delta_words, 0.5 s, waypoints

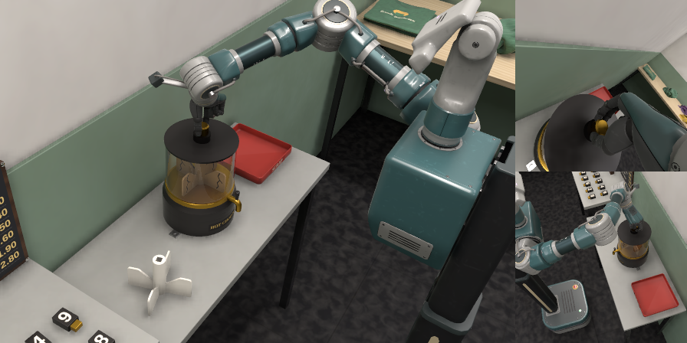R -63 763 1079, 1 100 -1, 9 1 100, 22, tips 17 28 124, 24 63 125, 6 67 125, -10 40 60, -21 40 54. Base. Camera 1054, 6 64 77, 99 -10 0

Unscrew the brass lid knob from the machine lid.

R right 4 down 1 near 1 tipnear 1 ccw 69 tipleft 1 close 15t498519494i499494498m500490497r500501497l500501497 B500500500
